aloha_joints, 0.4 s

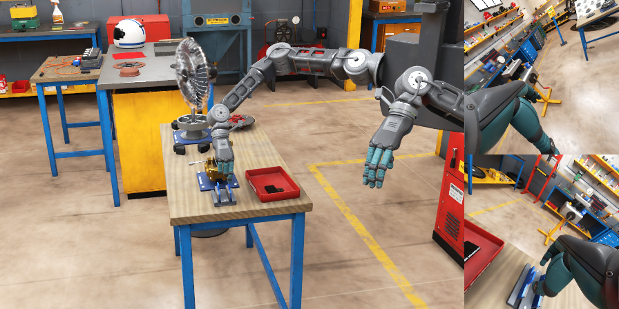R joints 41 92 -68 88 133 -48 -78, 427 -537 94, 0 0 -100, 64 77 -1, 22, tips 15 21 124, 15 72 125, 6 43 74, -10 40 66. L joints 76 30 -60 102 48 -97 58, 584 86 347, 0 0 -100, -100 0 0, 96, tips 15 12 123, 21 -106 124, 4 -106 125, -13 -107 122. Torso joints 381. Camera 1613 518 850, -69 -60 -39, -65 76 -2
[1.330, 0.520, -1.046, 1.787, 0.842, -1.699, 1.010, 1.00, 0.015, 0.012, 0.123, 0.021, -0.106, 0.124, 0.004, -0.106, 0.125, -0.013, -0.107, 0.122, 0.711, 1.600, -1.182, 1.536, 2.330, -0.832, -1.368, 0.22, 0.015, 0.021, 0.124, 0.015, 0.072, 0.125, 0.006, 0.043, 0.074, -0.010, 0.040, 0.066, 0.381]

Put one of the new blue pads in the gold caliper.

[1.329, 0.521, -1.046, 1.787, 0.842, -1.699, 1.011, 1.00, 0.015, 0.012, 0.123, 0.021, -0.106, 0.124, 0.004, -0.106, 0.125, -0.013, -0.107, 0.122, 0.680, 1.565, -1.207, 1.505, 2.355, -0.789, -1.421, 0.23, 0.015, 0.021, 0.124, 0.015, 0.072, 0.125, 0.006, 0.043, 0.074, -0.010, 0.040, 0.065, 0.381]
